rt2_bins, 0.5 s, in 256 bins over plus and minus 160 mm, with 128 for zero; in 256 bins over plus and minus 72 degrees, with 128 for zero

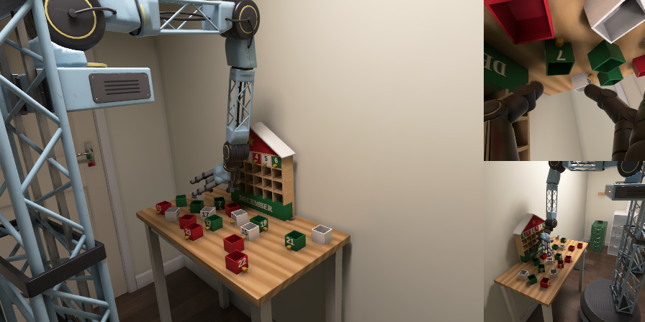R 682 144 105, 28 60 -75, -78 59 19, 60, tips 0 -43 176, 30 121 160, 0 40 178, -30 125 157. Camera -294 -697 562, 78 57 -25, 57 -82 -7

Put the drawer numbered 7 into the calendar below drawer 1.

0 134 138 93 128 129 127 153 128 128 128 128 128 128 128 128 128 128 128 128
